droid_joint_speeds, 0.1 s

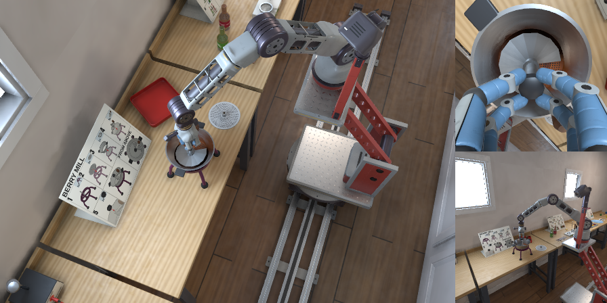R joints -49 49 77 0 53 83, 592 505 219, 0 0 -100, 83 -56 0, 12, tips 19 -13 146, 18 14 146, -18 13 145, -18 -13 146. Torso joints 596. Base. Camera 155 1130 1703, 17 -39 -91, -94 -35 -2

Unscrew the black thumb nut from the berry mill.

[0.00, 0.00, 0.00, 0.01, 0.00, -1.94, 1.00, 0.000, 0.010, -0.010, 0.000, -0.010, -0.010, 0.000, -0.010, -0.010, 0.000, 0.010, -0.010, 0.000, 0.000, 0.000, 0.00]
